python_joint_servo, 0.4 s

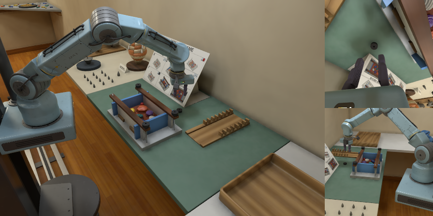R joints 29 52 35 80 -50 67 -84, 655 -103 126, 0 0 -100, -98 22 0, 36. Torso joints 509. Base. Camera 265 -961 657, 29 78 -55, 94 -35 0
arm.servo_j([0.507, 0.909, 0.602, 1.403, -0.881, 1.177, -1.458])
arm.gripper.move(0.036)
torso.move(0.509)
base.move(0.000, 0.000, 0.000)

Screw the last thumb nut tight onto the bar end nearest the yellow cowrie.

arm.servo_j([0.487, 1.014, 0.634, 1.359, -0.957, 1.148, -1.769])
